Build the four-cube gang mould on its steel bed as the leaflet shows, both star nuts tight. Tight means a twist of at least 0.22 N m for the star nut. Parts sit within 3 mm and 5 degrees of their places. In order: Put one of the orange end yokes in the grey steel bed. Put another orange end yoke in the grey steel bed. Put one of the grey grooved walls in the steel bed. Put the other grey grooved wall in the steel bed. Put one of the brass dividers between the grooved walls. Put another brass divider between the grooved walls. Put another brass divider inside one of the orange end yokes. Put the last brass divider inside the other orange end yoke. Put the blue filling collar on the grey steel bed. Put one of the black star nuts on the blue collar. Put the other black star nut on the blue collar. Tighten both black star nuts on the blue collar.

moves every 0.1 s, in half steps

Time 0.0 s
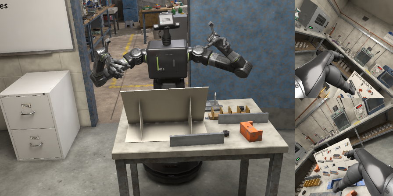C525 R458625627589539477475501403096t515488623i521606624m504606625r487607622l472604602e399665711 L586603637441517421423518561096t515512623i521394624m504394625r487393622l472396602e646659696

R501498503 L501498503
R501494503 L501494503
R500482504e497482505 L500484504e489498492
R500468504e496464511 L501470507e482492490
R499456506497500501500e498450517 L501458507497500501500e481482494
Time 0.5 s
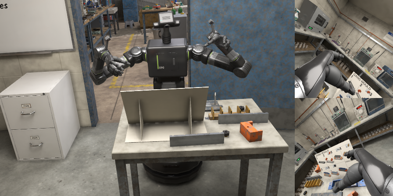C525 R458620627589539477475500403096t515488623i521606624m504606625r487607622l472604602e399661712 L586599638441517421423519561096t515512623i521394624m504394625r487393622l472396602e645658695

R501452507e500446513 L501452507e481474494
R500442504e501440510 L501444503e477464488
R500444500e503442506 L499446502e480462491
R500452500e504448509 L499452502e483464498
R501458503e503452511 L499456502e486468501
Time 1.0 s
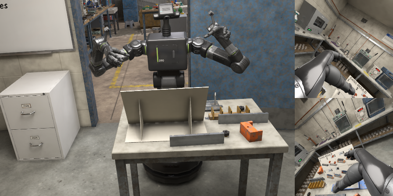C525 R458607628589539477475500403096t515488623i521606624m504606625r487607622l472604602e400647714 L586586638441516421423519561096t515512623i521394624m504394625r487393622l472396602e640649693

R501456503e503452511 L501454503e486466501
R501458503e504454509 L501458503e486468504
R500456500e504452509 L502456501e486468504
R500456500e502450508 L500456500e486466501
R500454500e503450506 L500454500e485464499
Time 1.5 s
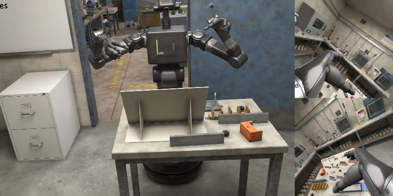C525 R458596628589539477475500403096t515488623i521606624m504606625r487607622l472604602e400634716 L586575638441516421423519561096t515512623i521394624m504394625r487393622l472396602e636641694

R502458501e502454508 L500458500e486466501
R502460501e502454508 L500460500e486468501
R500458500e501452507 L502456501e487466500
R499458502e502454505 L500458500e486466497
R499460502e503458504 L500460500e486468497
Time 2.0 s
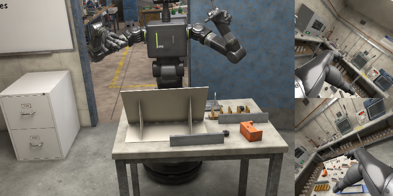C525 R458586627589539477475500403096t515488623i521606624m504606625r487607622l472604602e401622718 L586565638441517421423519561096t515512623i521394624m504394625r487393622l472396602e633632693

R500460500e503458504 L499460502e484468496
R500458500e503456504 L501460503500500500500e482468495
R502460501e500456504 L502460501e481470494
R501462503e500458504 L500464500e477474492
R499468502e499462506 L500468500e478478495
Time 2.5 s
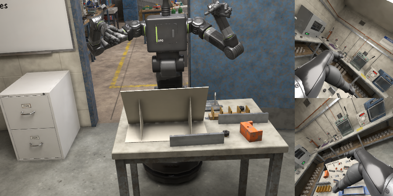C525 R458576627589539477475500403096t515488623i521606624m504606625r487607622l472604602e401611719 L586555637441517421423519561096t515512623i521394624m504394625r487393622l472396602e628625692

R499478502501500498500e498468508 L501478503e476488498
L501488503e479498497
Le486502497
hold
L503496504500500500500
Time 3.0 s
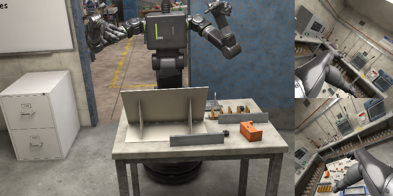C525 R458575627589538477475501403096t515488623i521606624m504606625r487607622l472604602e401607720 L586554637441517421423519561096t515512623i521394624m504394625r487393622l472396602e624624692

hold
hold
hold
Li501500500r500508501l500501501
Li502500500m501500500r500538496l502520507
Lm502500500r502562471l505552498
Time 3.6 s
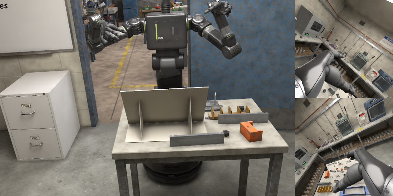C525 R458575627589538477475501403096t515488623i521606624m504606625r487607622l472604602e401607720 L586554637441517421423518561096t515512623i523395624m505394625r487422620l473410608e624624692

L501498503i502500500r503551451l507561471
Lr503523453l505538452
Ll502511465
Ll500499484
Lr500500498
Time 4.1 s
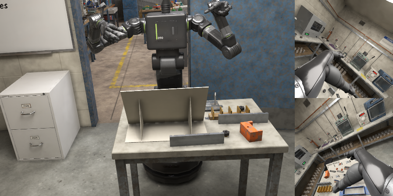C525 R458575627589538477475501403096t515488623i521606624m504606625r487607622l472604602e401607720 L586554637441517421423519561096t515512623i524395624m506394625r490460567l479461561e624624692

L499498502501500498500r500500499
L493504496502502496500l500500499
L480512487505504491500
L462524474509508484500e479504489
L445536463511512479500e470508484
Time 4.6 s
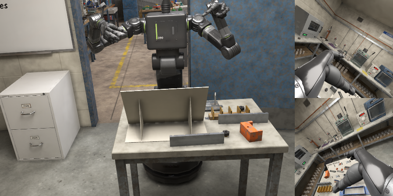C525 R458575627589538477475501403096t515488623i521606624m504606625r487607622l472604602e401607720 L580558633440526424427522565096t515512623i524395624m506394625r490460566l478461560e622624690

L426552455514518471500e464510483
L408564452516520463500e462510482
L390576451517526457500e452508479
L374590456516530450500e448510478
R501498503 L363602464515534444500e443512478
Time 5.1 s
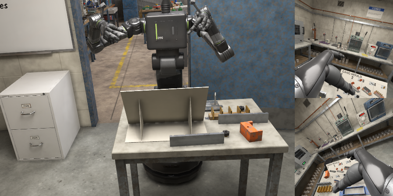C525 R458575627589538477475501403096t515488623i521606624m504606625r487607622l472604602e401607720 L553579622441558443454534582096t515512623i524395624m506394625r490460566l478461560e611626685

L350612475510538440500e438510480
L343622487508542436500e433510481
L341632502504546429500e430508482
L345634518501548428500e429506484
L356632531495550429500e429504489
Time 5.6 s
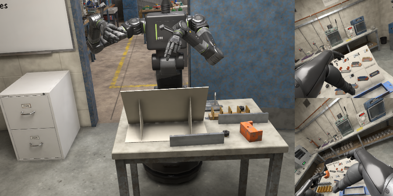C525 R458575627589538477475501403096t515488623i521606624m504606625r487607622l472604602e401607720 L514613621469588465512540591096t515512623i524395624m506394625r490460566l478461560e594628681

L366632541493550430500
L381628547488552430500
L397620551485552432500
L415610552484548437500
L427600551482546440500
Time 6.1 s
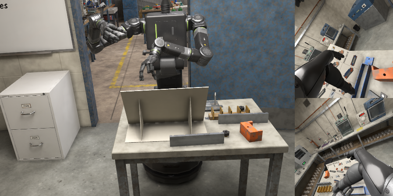C525 R458575627589538477475501403096t515488623i521606624m504606625r487607622l472604602e401607720 L488645633509591459569524569096t515512623i524395624m506394625r490460566l478461560e578628679

L441586545481542447500
L455572537483536456500
L468558530486530463500
L478542524489524471500
L486528517491518479500
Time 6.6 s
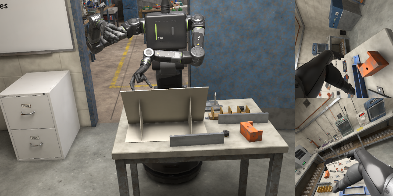C525 R458575627589538477475501403096t515488623i521606624m504606625r487607622l472604602e401607720 L478660640526578443590503544096t515512623i524395624m506394625r490460566l478461560e567627680

L493516512493512487500
L499506506
hold
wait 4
L504496502
L505494503
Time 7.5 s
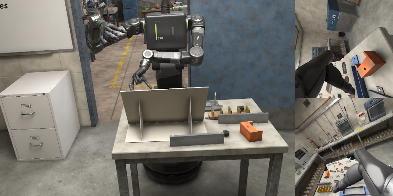C525 R458575627590538477475501403096t515488623i521606624m504606625r487607622l472604602e401607720 L478662641527575440591500541096t515512623i524395624m506394625r490460566l478461560e566628680

hold
hold
hold
L501520503t500496501i500507501m500504500
L503544504t500490501i500513501m500510500
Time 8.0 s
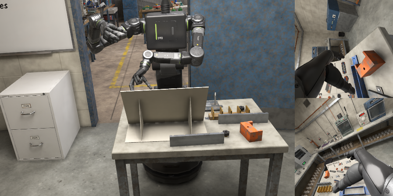C525 R458575627589538477475501403096t515488623i521606624m504606625r487607622l472604602e401607720 L478664641527575440591500541096t515510624i524400625m506396625r490460566l478461560e566628680

L503558504t500489501i500514500m500512500
L504550500t500487500i500511500m500512500
L504532502t500488500i500505500m500512500
Lt500495500i500506500m500506500
Lt500495500m500505500
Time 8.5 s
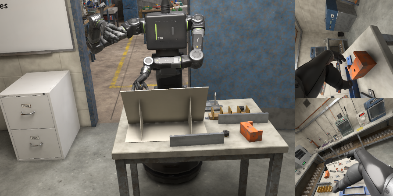C525 R458575627589538477475501403096t515488623i521606624m504606625r487607622l472604602e401607720 L478673641527575440591500541064t515493624i524415625m506413625r490460566l478461560e566633683

Lt500495500i500502500m500502500r500500499
Lt501482499i499506500m500508499r500500497l501500498
L504502502t500497500i500502500m500502500r499500500l501500500
L504512502t500504500i500499500r500500501
L504526502t499508500l500500501
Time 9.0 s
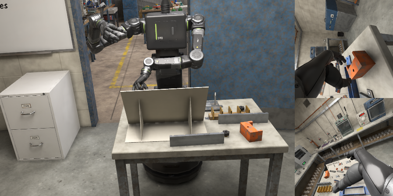C525 R458575627589538477475501403096t515488623i521606624m504606625r487607622l472604602e401607720 L478675641527575440591500541055t515487624i524418625m506417625r490460566l479461560e566633683

L504536502
L502538501500500500500
L501538503
L501532503
L504524502
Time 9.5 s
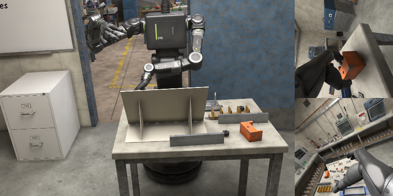C525 R458575627589538477475501403096t515488623i521606624m504606625r487607622l472604602e401607720 L478685641527575440591500541058t515490624i524417625m506417625r490460566l479461560e566637686

L504512502e497498501
hold
L502498501
hold
Lt500493500i500506500m500506500
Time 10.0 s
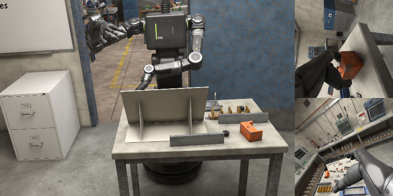C525 R458575627590538477475501403096t515488623i521606624m504606625r487607622l472604602e401607720 L479686641527575440591500541057t515489624i524417625m506417625r490460566l479461560e566637686

Lt500488500i500511500m500511500
Lt500487500i500512500m500512500
Lt500497500i500504500m500504500
Lt501489498i499505499m500505498r500500499l500500499
Lt503471492i498513497m500513495r500500497l500500497
Lt505457482i498521493m500520491l501500497
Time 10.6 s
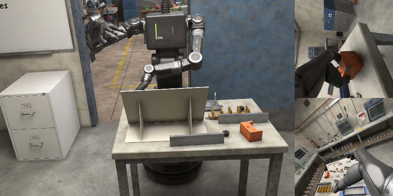C525 R458575627589538477475501403096t515488623i521606624m504606625r487607622l472604602e401607720 L479686641527576440591500541035t515478624i523428625m506428625r490460564l479461558e566637686

Lm499520492r500500497
Lt505457481i498524493m499523491r500500497l501499497
hold
Li497523493r500500497l500500498
Lt504460483i497521493m499521492r500500497l500500498
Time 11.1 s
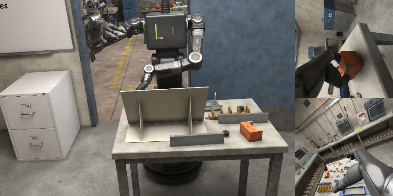C525 R458575627590538477475501403096t515488623i521606624m504606625r487607622l472604602e401607720 L479686641527576440591500541034t515477624i523428625m506428625r491460560l479460554e566637686

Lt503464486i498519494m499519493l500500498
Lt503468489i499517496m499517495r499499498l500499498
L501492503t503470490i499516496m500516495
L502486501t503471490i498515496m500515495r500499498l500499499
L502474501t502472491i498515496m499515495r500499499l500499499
